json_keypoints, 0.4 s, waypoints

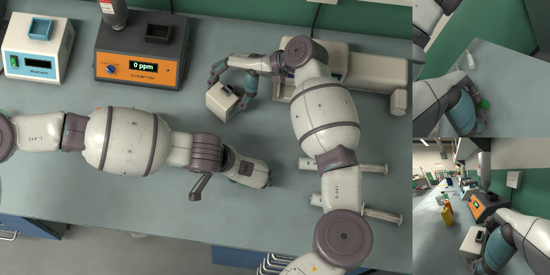R 852 -226 56, -47 34 -81, 59 81 0, 70, tips 22 13 153, 30 103 154, 7 104 155. L 655 -308 8, 26 3 -97, 6 100 4, 6, tips 24 -39 134, 27 -74 135, 9 -56 79. Camera 267 -279 1312, 34 7 -94, 15 -99 -2
{"right": {"points": [909.0, -267.4, 153.9, 826.1, -262.9, 56.2, 878.8, -189.9, 56.4], "thumb": [21.7, 12.7, 153.1], "index": [29.5, 102.8, 154.5], "middle": [6.5, 103.5, 154.7]}, "left": {"points": [623.7, -311.2, 123.7, 655.3, -295.2, 8.3, 653.8, -320.7, 7.2], "thumb": [24.2, -38.9, 133.8], "index": [26.8, -73.6, 135.1], "middle": [8.9, -56.1, 78.6]}}

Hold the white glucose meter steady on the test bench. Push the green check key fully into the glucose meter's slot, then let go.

{"right": {"points": [909.1, -267.6, 153.7, 830.6, -257.3, 56.0, 874.7, -196.2, 56.1], "thumb": [21.6, 27.5, 152.1], "index": [29.8, 93.3, 154.4], "middle": [6.9, 98.6, 154.3]}, "left": {"points": [621.8, -311.8, 117.5, 652.4, -296.4, 2.1, 652.5, -316.4, 1.2], "thumb": [24.8, -44.5, 131.6], "index": [27.8, -68.3, 132.6], "middle": [8.9, -56.2, 78.5]}}
